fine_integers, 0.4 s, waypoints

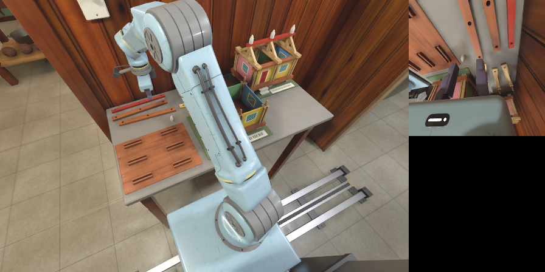R 615 119 130, 0 0 -100, 99 -11 0, 35. Base. Camera 6 154 611, 53 -24 -81, -42 -91 0
61541,11918,12976,-23428,-20907,22,3469,0,0,0

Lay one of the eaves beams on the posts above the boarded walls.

62179,12319,3144,-23031,-21337,25,3469,2,24,0
